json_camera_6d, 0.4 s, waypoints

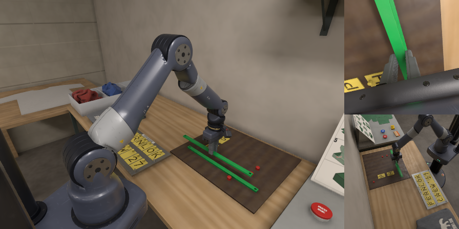R 189 168 888, 1 90 44, -76 29 -58, 17. Base. Camera 625, -1 -89 -45
{"arm": {"position": [0.189, 0.168, 0.888], "rotation": [0.650, 0.327, -0.686, -0.760, 0.295, -0.579], "gripper": 0.017}, "base": [0.000, 0.000, 0.000]}

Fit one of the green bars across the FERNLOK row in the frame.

{"arm": {"position": [0.034, 0.141, 0.938], "rotation": [0.644, 0.330, -0.691, -0.765, 0.291, -0.574], "gripper": 0.008}, "base": [0.000, 0.000, 0.000]}
